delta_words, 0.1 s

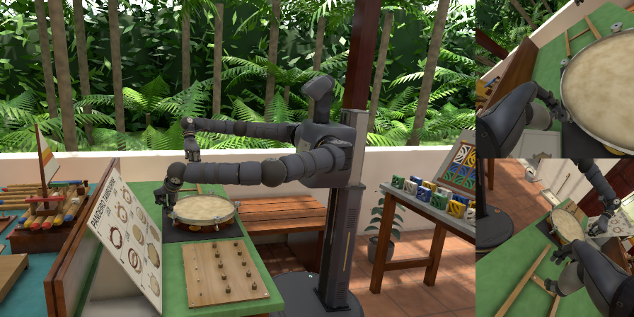R -198 452 1527, 0 100 0, 37 0 -93, 38, tips 15 20 124, 24 73 126, 6 73 126, -10 41 66, -22 39 59. L -238 513 1101, -3 100 5, 56 6 -83, 0, tips 13 -47 119, 22 -49 123, 6 -55 124, -10 -43 56, -22 -42 51. Base. Camera 581, 1 26 97, 100 -4 0

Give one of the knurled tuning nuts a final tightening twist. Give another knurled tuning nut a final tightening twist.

R right 0 tipaway 0 close 1t500500500m500500500r500500499l500500500 L left 1 up 2 tipaway 0 open 1t504502501i501496501m499501499r500501502l500500502 B500500500
